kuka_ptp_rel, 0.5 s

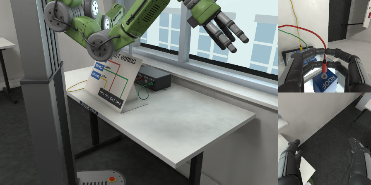R joints 23 -18 63 94 141 117 -143, 538 -390 462, 65 -28 -71, -22 -96 18, 126, tips 18 -74 147, 18 74 147, -18 74 147, -18 -74 147. L joints 71 -18 64 60 -3 -100 -96, 110 696 281, -41 50 -77, -44 63 64, 0, tips 19 7 130, 18 -5 131, -18 -11 129, -18 12 129. Torso joints 825. Base. Camera 221 -1075 609, 7 92 -39, 100 -8 0

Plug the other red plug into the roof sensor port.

R: PTP_REL {A1 -0.30, A2 0.16, A3 -0.04, A4 -0.20, A5 -0.23, A6 -0.06, A7 0.16}
L: PTP_REL {A1 -1.82, A2 4.57, A3 -1.46, A4 -3.81, A5 -0.46, A6 -0.60, A7 2.08}
SET_base({forward -0.3, left -0.2, turn_left 0.06})
